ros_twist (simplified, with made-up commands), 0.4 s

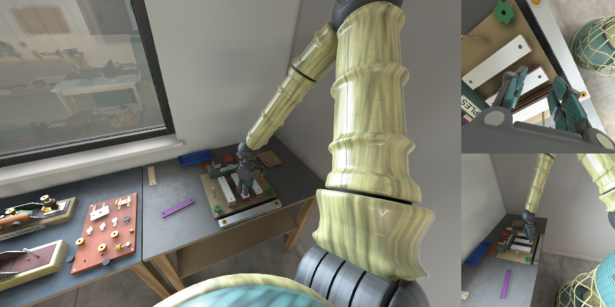R 533 -407 104, 0 0 -100, -49 87 0, 50. Base. Camera 121 -50 757, 65 -42 -63, -55 -83 0

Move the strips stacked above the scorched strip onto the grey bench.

twist: {linear: {x: 0.139, y: -0.027, z: -0.030}, angular: {x: 0.00, y: 0.01, z: -1.51}}
gripper: {position: 0.050}
cmd_vel: {linear: {x: 0.000, y: 0.000}, angular: {z: 0.000}}
